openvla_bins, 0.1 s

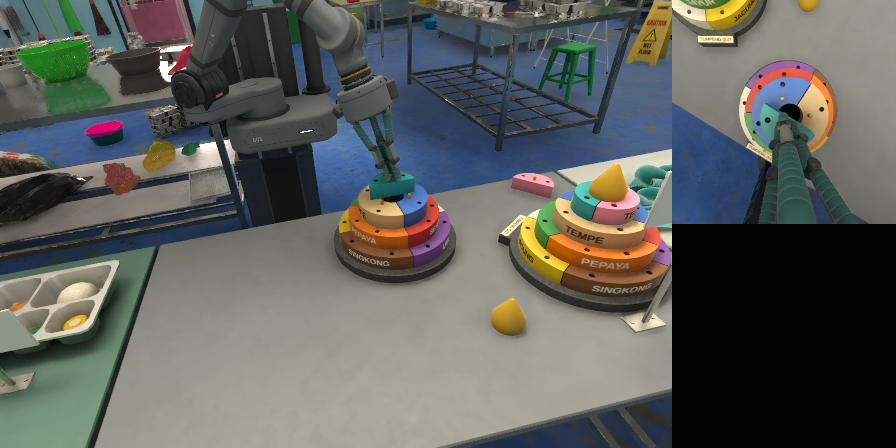R 122 -112 833, 38 84 37, -9 44 -89, 10. Base. Camera 582, -10 -81 -57

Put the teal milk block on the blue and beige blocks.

128 128 128 128 128 128 43 128 128 128
